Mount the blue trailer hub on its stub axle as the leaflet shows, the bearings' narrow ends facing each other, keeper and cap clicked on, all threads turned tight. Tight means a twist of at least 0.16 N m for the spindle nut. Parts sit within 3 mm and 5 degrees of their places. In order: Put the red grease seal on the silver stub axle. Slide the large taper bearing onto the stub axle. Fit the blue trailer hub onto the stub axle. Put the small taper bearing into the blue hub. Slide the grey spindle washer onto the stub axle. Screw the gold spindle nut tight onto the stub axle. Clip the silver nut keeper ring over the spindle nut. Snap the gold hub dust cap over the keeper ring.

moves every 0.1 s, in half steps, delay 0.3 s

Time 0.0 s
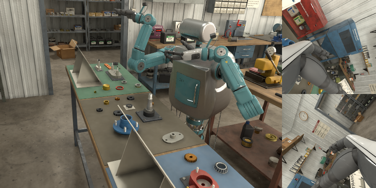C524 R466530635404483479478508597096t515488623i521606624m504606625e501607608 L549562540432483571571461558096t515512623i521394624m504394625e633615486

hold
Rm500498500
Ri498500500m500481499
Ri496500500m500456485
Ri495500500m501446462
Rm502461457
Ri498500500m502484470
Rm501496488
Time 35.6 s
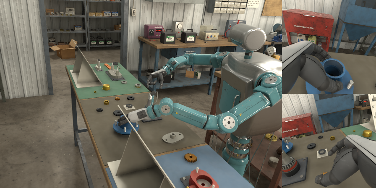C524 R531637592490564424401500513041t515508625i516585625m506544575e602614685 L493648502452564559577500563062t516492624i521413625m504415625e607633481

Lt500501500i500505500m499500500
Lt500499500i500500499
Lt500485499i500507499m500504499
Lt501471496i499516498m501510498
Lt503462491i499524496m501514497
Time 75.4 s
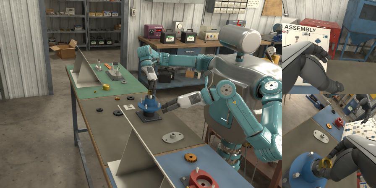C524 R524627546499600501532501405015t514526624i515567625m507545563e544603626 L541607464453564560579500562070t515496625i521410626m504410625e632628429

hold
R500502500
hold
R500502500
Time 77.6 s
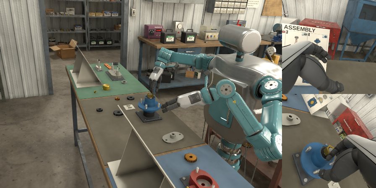C524 R530630555499600500443499418019t514521624i515567624m507544564e553601645 L541607465453564560579500562070t515496625i521410626m504410625e632628429

R453502490500490500500i498512500m499501504
R454500513500490500500i498507500
R466498530500490500500i498501500
R486498538500490500500i500494500
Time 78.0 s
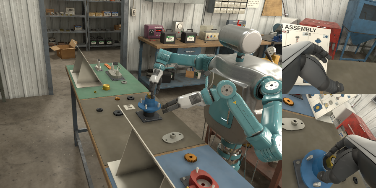C524 R528631547500600500451500413030t515517624i517581625m506543572e549602639 L541607464453564560579500562070t515496625i521410626m504410625e632628429

R507500539500490500500i500492500
R525502529500490500500i501490500
R542502513500490500500i502489500e514492524
R547500491500488500500i503488500
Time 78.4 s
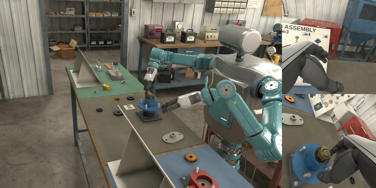C524 R522631554500600500457500410032t515517624i514585625m506544574e551602641 L541607464453564560579500562070t515496625i521410626m504410625e632628429

R548502467500484498500i503490500
R522504452502484498500
R489506453502486498500i501505501
R468504468502488500500i500509501
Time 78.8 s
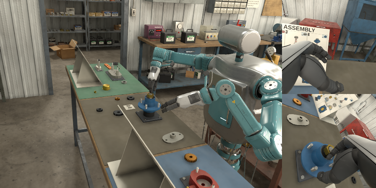C524 R528630556499600499462499407024t515517624i515569624m506544574e554601647 L541607465453564560579500561070t515496625i521410626m504410625e632628429

R454502488500490502500i499511502
R449500510500492502500i499512502
R456502531500492500500i498505500
R479502542500492500500
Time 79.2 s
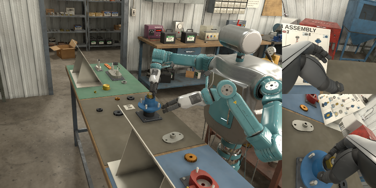C524 R528631548501600500472500404025t515517624i518571625m506544574e549602639 L542607464452564560579500562070t515496625i521410626m504410625e632628429

R503500542500490500500i498495499
R524500533500490500500i498491500
R541500517502488500500i501487500
R550500495502486500500i503485500
